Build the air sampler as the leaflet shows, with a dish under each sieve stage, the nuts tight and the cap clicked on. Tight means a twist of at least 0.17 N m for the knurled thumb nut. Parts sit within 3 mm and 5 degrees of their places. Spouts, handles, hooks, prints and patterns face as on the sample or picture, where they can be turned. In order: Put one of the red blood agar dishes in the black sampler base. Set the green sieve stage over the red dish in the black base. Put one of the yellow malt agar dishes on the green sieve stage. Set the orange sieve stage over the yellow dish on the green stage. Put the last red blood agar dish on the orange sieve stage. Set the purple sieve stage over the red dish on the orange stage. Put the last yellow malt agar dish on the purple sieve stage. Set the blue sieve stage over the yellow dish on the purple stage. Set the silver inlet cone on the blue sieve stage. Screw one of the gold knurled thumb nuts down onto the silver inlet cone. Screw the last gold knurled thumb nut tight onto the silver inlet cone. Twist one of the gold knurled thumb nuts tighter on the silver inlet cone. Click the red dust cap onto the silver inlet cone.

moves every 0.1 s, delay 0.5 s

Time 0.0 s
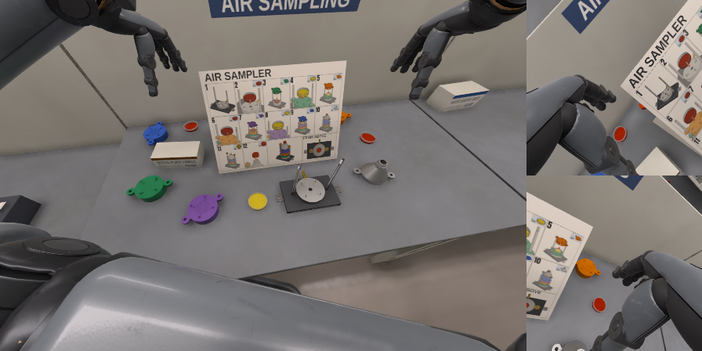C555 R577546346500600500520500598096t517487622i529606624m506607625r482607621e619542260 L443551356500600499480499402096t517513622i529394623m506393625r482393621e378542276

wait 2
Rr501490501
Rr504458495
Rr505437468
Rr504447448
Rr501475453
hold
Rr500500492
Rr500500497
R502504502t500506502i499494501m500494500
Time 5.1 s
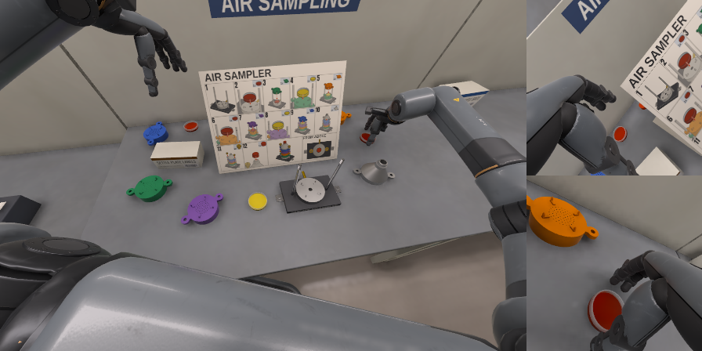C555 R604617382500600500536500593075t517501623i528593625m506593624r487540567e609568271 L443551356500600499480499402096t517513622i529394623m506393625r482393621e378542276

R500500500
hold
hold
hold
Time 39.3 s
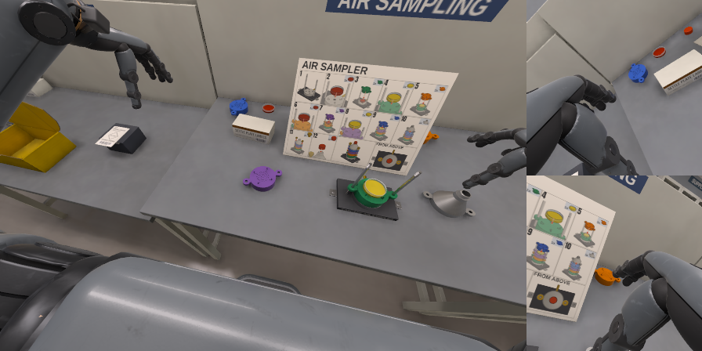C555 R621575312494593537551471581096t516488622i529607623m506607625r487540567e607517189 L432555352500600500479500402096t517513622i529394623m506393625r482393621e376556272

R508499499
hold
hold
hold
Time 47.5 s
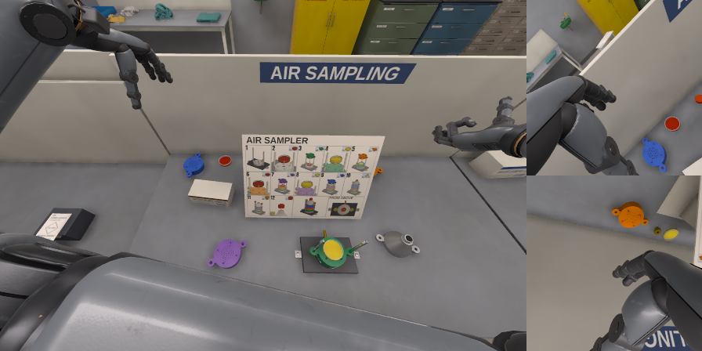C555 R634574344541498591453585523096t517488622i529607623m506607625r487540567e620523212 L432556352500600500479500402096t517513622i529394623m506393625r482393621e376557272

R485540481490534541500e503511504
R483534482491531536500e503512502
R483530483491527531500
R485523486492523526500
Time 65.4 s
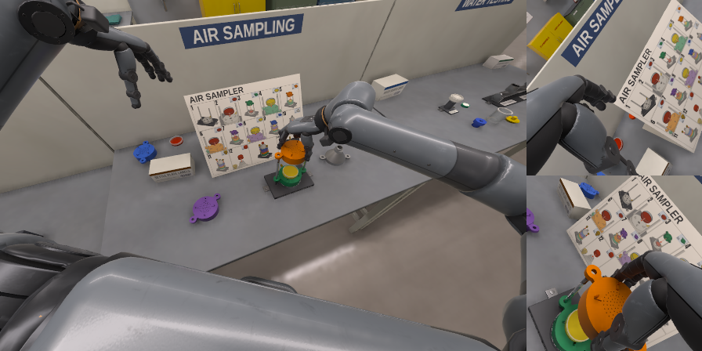C555 R524602346500600500422500563079t516501624i528598626m506595625r486543557e610561272 L432555352500600500479500402096t517513622i529394623m506393625r482393621e376556272

R500505500i501496501
R500506500i501496501m499487499
R500505500i501495501m499487499
Ri501495501m499487499
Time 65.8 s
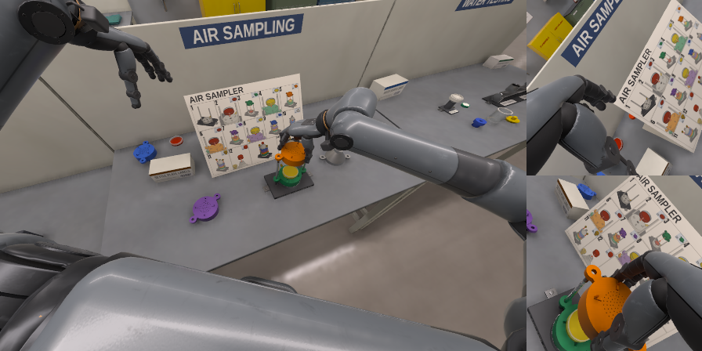C555 R524604345498600502423497564079t516500624i528598626m506595625r486543557e611562270 L432555352500600500479500402096t517513622i529394623m506393625r482393621e376556272

Ri501496501
R500500499i501496501
Ri501496501m499488500
R500501500i501495501m499488500
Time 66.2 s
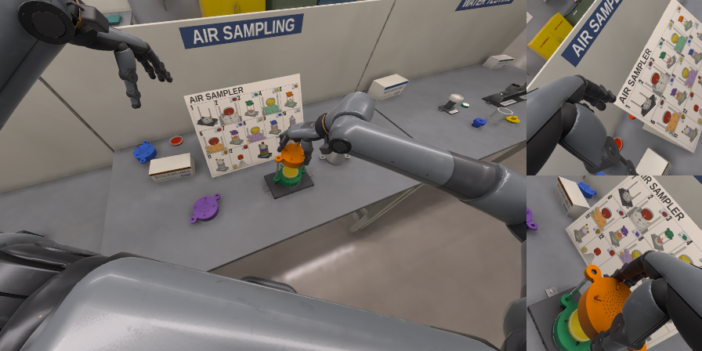C555 R524606345498600502423497564079t516501624i528598626m506595625r486543557e611563270 L432555352500600500479500402096t517513622i529394623m506393625r482393621e376556272

R500506500i501496501m499488500
R500513500i501496501m499487499
R500521500i501496501m499487499
R500526500i501495501m499487499
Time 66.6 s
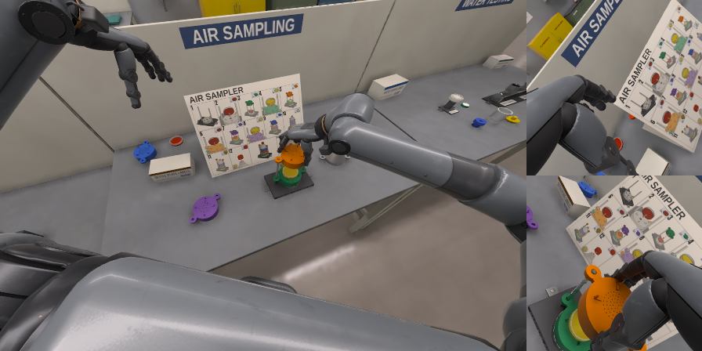C555 R524607345498600502423497564079t516500624i528598626m506595625r486543557e611564270 L432555352500600500479500402096t517513622i529394623m506393625r482393621e376556272

R500527499i501495501m499488499
R500524499i501496501
R500521500i501496501m499487500
R500517500i501496501m499487500
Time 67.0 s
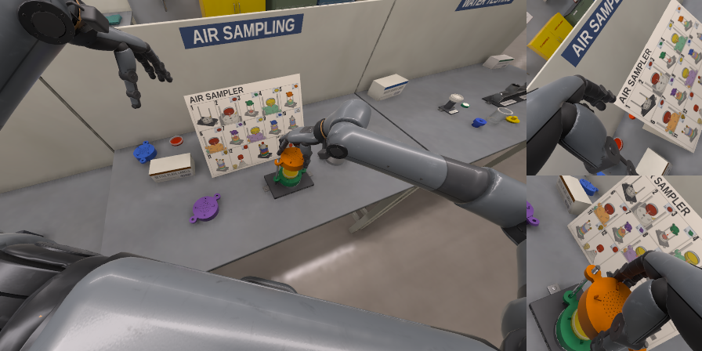C555 R524611345498600502423497564080t516501624i528598626m506595625r486543557e611565269 L432555352500600500479500402096t517513622i529394623m506393625r482393621e376556272

R500511499i501495501m499487500
R500507499i501495501m499487499
Ri501496501m499487499
R500501500i501496501m499487499
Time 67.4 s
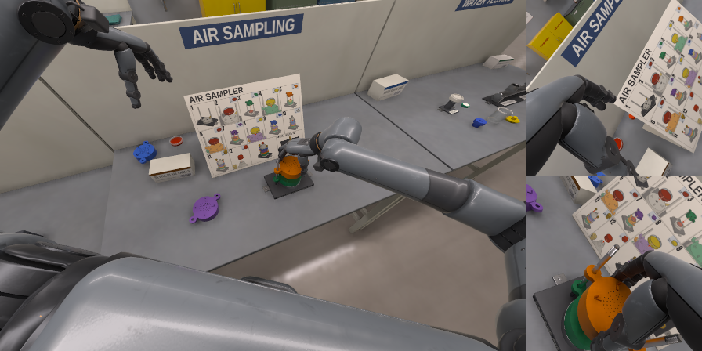C555 R524622345498600502423497564079t516501624i528598626m506595625r486543557e610570268 L432555352500600500479500402096t517513622i529394623m506393625r482393621e376556272

Rt501517501i501496501m499488499
Ri501495501m499488499
Ri501495501m499488499
Ri501496501m499488500 Lr500502500
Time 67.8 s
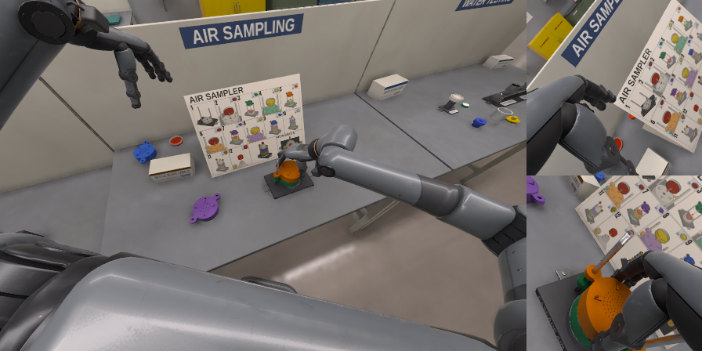C555 R524627345497600502423497564079t516500624i528597626m506595625r486543557e609573268 L432555352500600500479500402096t517513622i529394623m506393625r482393621e376556272

Ri501496501m499487500 Lr502520501
Ri501496501m499487500 Lr504551488
Ri501495501m499487499 Lr505562459
Ri501495501m499487499 Lr503545449
Ri501496501m499487500
Ri501496501m499488500
Ri501496501m499488500 Lr500500494
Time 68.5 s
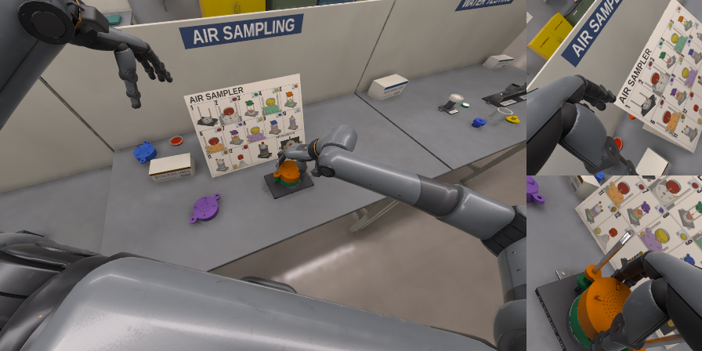C555 R524627345497600502423497564080t516501624i528598626m506595625r486543557e609573268 L432555352500600500479500402096t517513622i529394623m506393625r482398622e376556272

Rt501513501i501496501m499490500 L500501500t500498501i500502501m500503500r500499496
Rt500504500i500499500m500497500 L495505502500501501500t500492502i499508501m500508500
R500500500t500499500i500501500m500501500 L490511504500503501500t500489502i499511501m500512500
Rt500499500 L483517506501505501500i499506500m500511500
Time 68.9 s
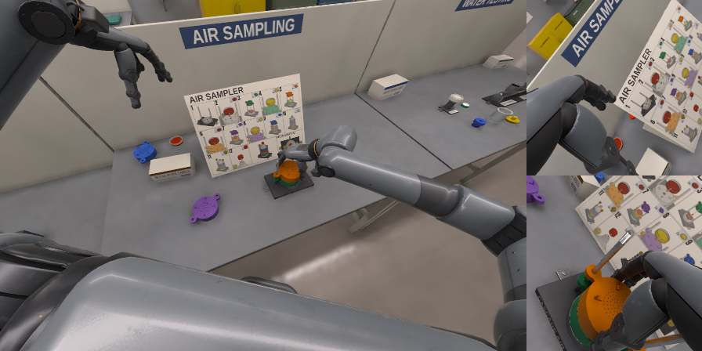C555 R524627345497600502423497564079t516500624i528598626m506595625r486543557e609573268 L432555352500600500479500402096t517513622i529394623m506393625r487460574e376556272

R500500500t500499501i500502499m500502500 L477523508501507502500t500495500i500504500m500505500
Rt500499501i500503499m500503500 L472530510501508503500t500497500i500503500m500503500
R500499500t500498500m500504500 L469534511501509504500m500502500r500500499
R501493500i500504499 L467535512501510504500t500488501i499507501m500507500r500500497
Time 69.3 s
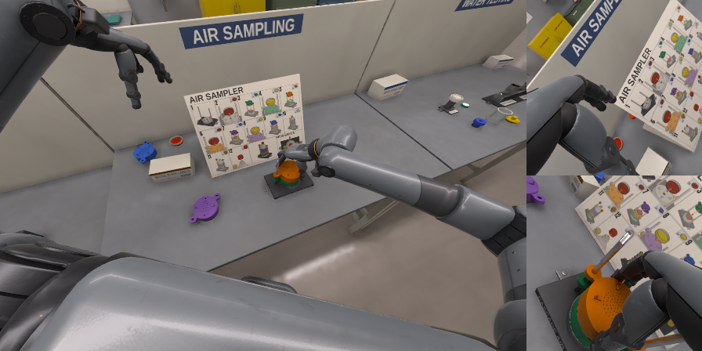C555 R524627345497600502423497564080t516500624i528598626m506595625r486543557e609573268 L431556353499600500478500402096t517510623i529397624m506396625r487460567e376557272

R501486500t501499500 L466535512501510504500t500499500i500501500m500501500r500500499
R501476499500501500500t501497500i500504499m500503500r500499502 L466536512502510503500i500499500m500498500r500500501
R503467498500503500500t501496499i500503499r500499505 L467537513502510503500
R508460496500508500500m500503499r500497507e509479497 L472538517502510504500m500498500r500500501
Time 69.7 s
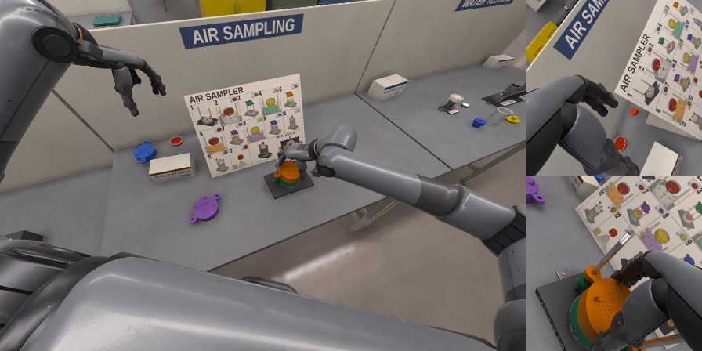C555 R524627345497600502423497564085t516496624i528599626m506598625r486543557e609573268 L422566356497600501469500405079t517501624i528406625m506406625r487460567e377566268

R513459495499513500500t500497499i500501500r500498507 L478538522502511504500
R516463493499515500500 L486537528503511504500
R518469492499516499500r500500503 L493537532503510504500
R519472493499517499500t500499500 L498536535503510503500
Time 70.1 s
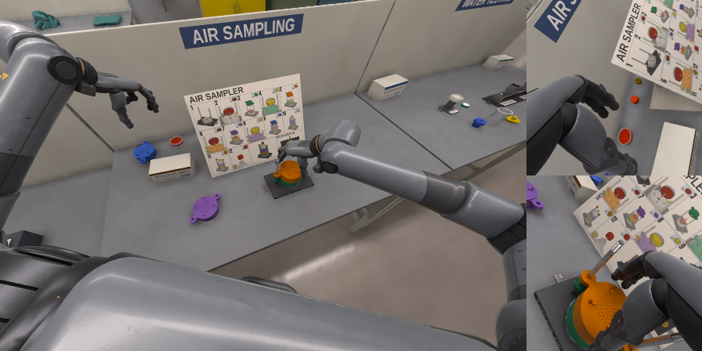C555 R524621345498600502424497564090t516495624i529602625m506601625r486543557e610571268 L407582361492600504455500411072t517497624i528409625m506409625r487460566e378574262

R518473493499518500500 L501535537503510503500
R518473492499517500500 L501535537503510503500
R518473492499517499500 L502534536504510503500
R517475493499516499500 L502531533504509502500
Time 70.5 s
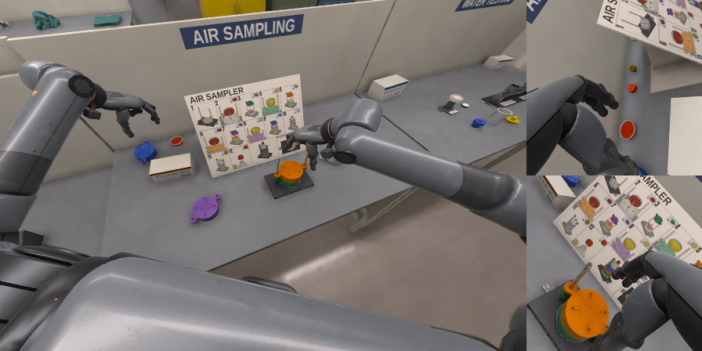C555 R529605343498600502435497576096t517491623i529604624m506604624r487540565e615563265 L397599371488599508441500419076t517499624i528407625m506407625r487460567e380577265

R515477493499514500500 L501529530503508502500
R512481494499511500500 L501525525502507502500
R510485496500509499500 L502520520502505502500
R508489497500507499500 L502515513502503501500
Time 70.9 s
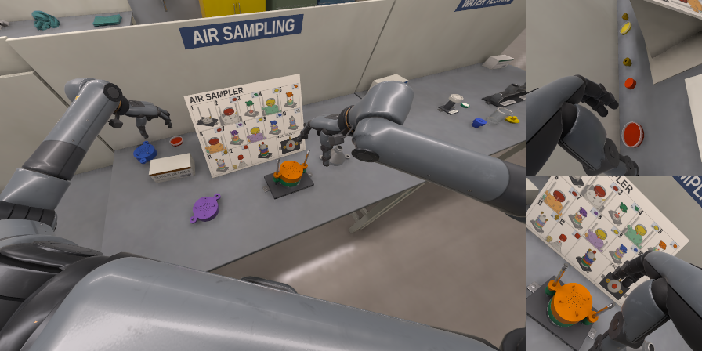C555 R537592339499600501458498591096t517490623i529604624m506604624r487540566e619557260 L396615386486598513429499429076t517499624i528407625m506407625r487460567e385579278

R505492497500505500500 L501511507
R503495498 L500506503501501500500
hold
R500500500
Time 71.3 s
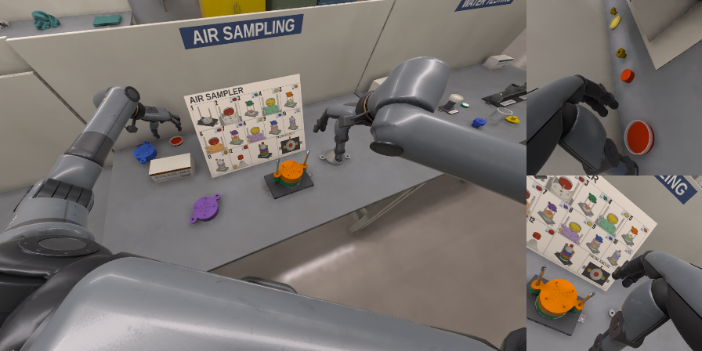C555 R544583336499600500478500598096t517490623i529604624m506604624r487540566e621551256 L396628399485597519421499439076t517499624i528407625m506407625r487460567e395581291

hold
hold
L500502499
L500504499
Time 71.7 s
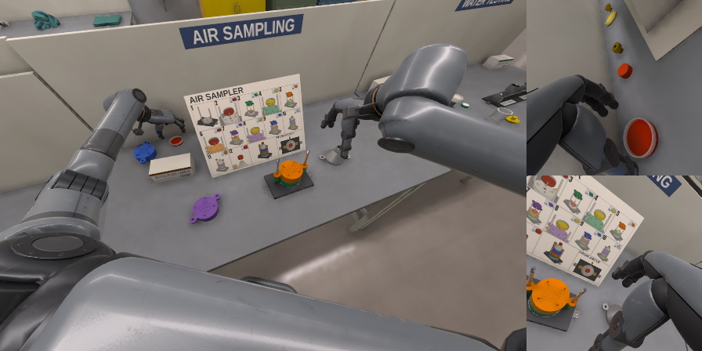C555 R546579335500600501486499599096t517490623i529604624m506604624r487540566e621549255 L397634403485597521419500441076t517499624i528407625m506407625r487460567e399582295

L500506499
L500506499
L500506499
L500505499
L500505499
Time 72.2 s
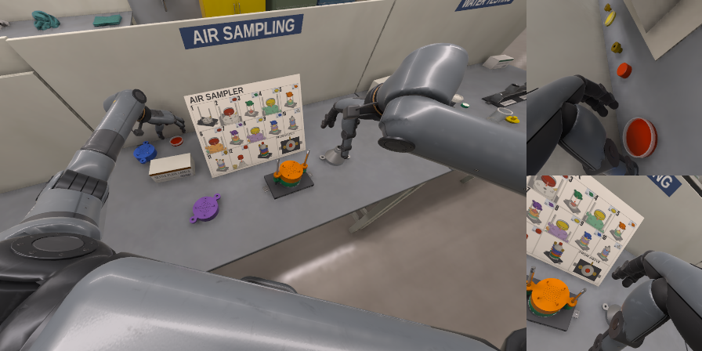C555 R546579335500600500486500599096t517490623i529604624m506604624r487540566e621549255 L397634403485597521419500442076t517499624i528407625m506407625r487460567e399582295

L500505499
L500505500
L500505500
L501505500
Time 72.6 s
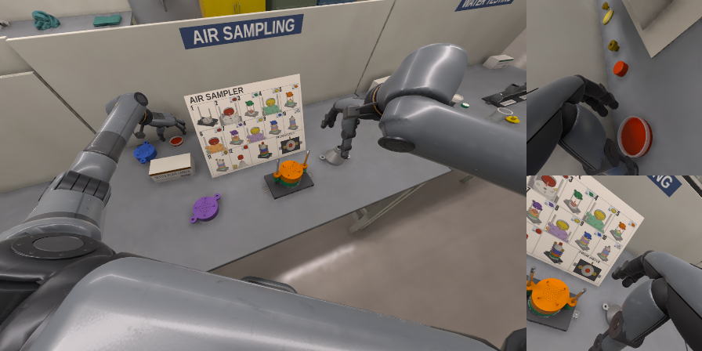C555 R546579335500600500486500599096t517490623i529604624m506604624r487540566e621549255 L397637403485597521419500442076t517499624i528407625m506407625r487460567e399583295

L501506500
L500506500
L500506500
L500506500
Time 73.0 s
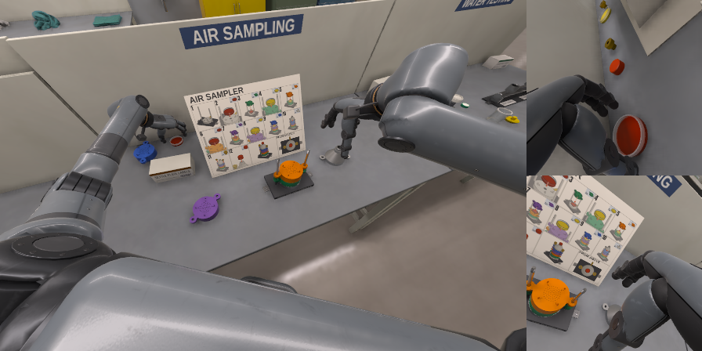C555 R546579335500600500486500599096t517490623i529604624m506604624r487540566e621549256 L397639403485597521419500442076t517499624i528407625m506407625r487460567e400583295

L500505500
L500505500
L500505500
L500500500
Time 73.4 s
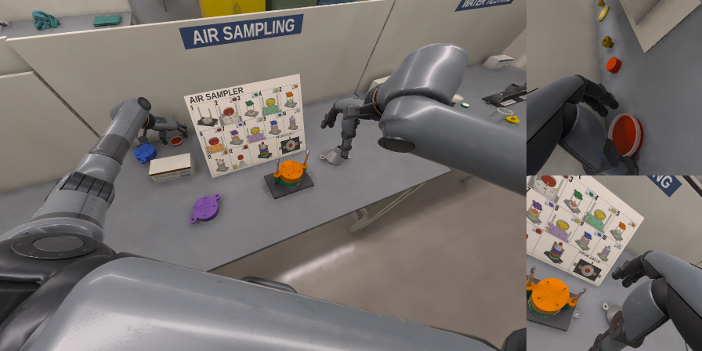C555 R546579335500600500486500599096t517490623i529604624m506604624r487540566e621549255 L397642403485597521419500442076t517499624i528407625m506407625r487460567e401584296

hold
hold
hold
hold
